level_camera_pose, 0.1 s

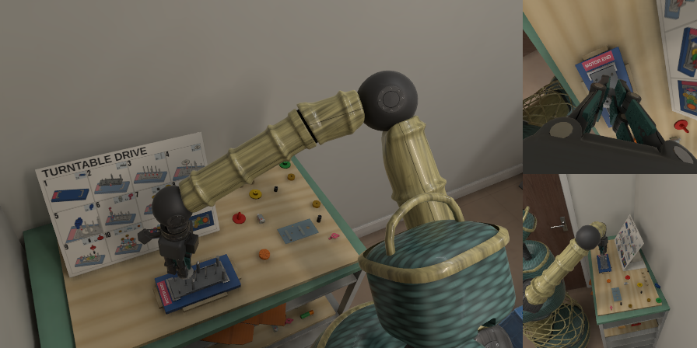R -128 942 589, 0 100 0, 23 0 97, 12. Camera 1059, 6 71 70, 100 -8 0
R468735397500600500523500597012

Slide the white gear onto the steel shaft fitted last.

R468736397500600500523500597009
